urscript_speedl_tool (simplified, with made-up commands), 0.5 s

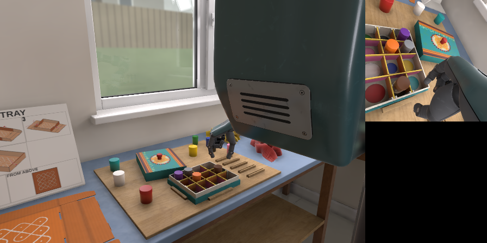R 132 340 787, -1 100 0, -99 -1 16, 25, tips 15 19 125, 15 75 125, 6 43 72, -10 40 63, -22 40 56. Base. Camera 422, 0 26 97, 100 1 0

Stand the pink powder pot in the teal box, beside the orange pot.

speedl(in_tool([-0.275, -0.061, -0.002, 0.00, -0.01, 0.02]), a=5)
rq_move(188)
set_thumb([0.000, 0.000, 0.000])
set_index([0.000, 0.000, 0.000])
set_middle([0.000, 0.000, 0.004])
set_ring([0.000, 0.000, 0.003])
set_little([-0.001, 0.000, 0.003])
set_base([0.000, 0.000, 0.000])
